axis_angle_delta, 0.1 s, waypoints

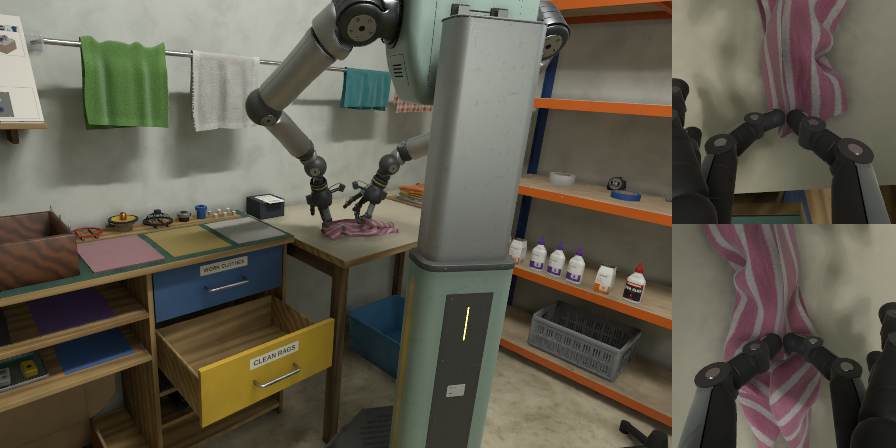R 576 51 820, 17 38 -91, 95 18 25, 0, tips 0 -11 144, 23 84 142, 0 6 146, -23 84 142. L 547 183 815, 29 -26 -92, -95 -19 -24, 0, tips 0 11 145, 23 -84 142, 0 -7 145, -23 -84 142. Base. Camera -992 514 1286, 93 -22 -29, -22 -97 6

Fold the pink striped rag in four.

right position: 0.0 0.0 0.1; rotation: -0.08 -0.99 0.07 0.1; thumb: 0.0 0.3 -0.1; index: 0.0 0.3 -0.2; middle: 0.0 -0.4 -0.2; ring: 0.0 0.4 -0.2
left position: 0.0 0.1 0.1; rotation: 0.62 -0.70 0.36 0.3; gripper: 0.1; thumb: 0.0 -0.4 -0.2; index: 0.0 -0.3 -0.2; middle: 0.0 0.3 -0.1; ring: 0.0 -0.4 -0.2
base: 0.0 0.0 0.0
